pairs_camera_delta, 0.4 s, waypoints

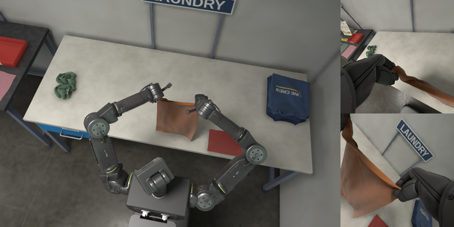R 140 -43 1366, -2 37 93, -3 -93 37, 0, tips 14 35 103, 15 49 105, 3 48 104, -10 43 102, -23 45 92. L -61 -79 1379, 34 45 83, 62 56 -56, 0, tips 11 -49 98, 18 -46 105, 3 -44 104, -11 -41 102, -24 -42 92. Base. Camera 2467, 2 -45 -89

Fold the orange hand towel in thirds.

R: position x=+0 y=+0 z=-1 grip=-1 thumb thumb_x=+2 thumb_y=+23 thumb_z=-12 index index_x=+1 index_y=-15 index_z=-6 middle middle_x=+1 middle_y=-6 middle_z=-2 ring ring_x=+0 ring_y=+0 ring_z=+0 little little_x=+0 little_y=+0 little_z=+0 | L: position x=-1 y=+0 z=+0 rotation rx=+0.1 ry=+0.0 rz=+0.0 thumb thumb_x=+5 thumb_y=-11 thumb_z=-7 index index_x=-1 index_y=+15 index_z=-7 middle middle_x=+1 middle_y=+6 middle_z=-3 ring ring_x=+0 ring_y=+0 ring_z=+0 | base forward=+0 left=+0 turn_left=+0.0
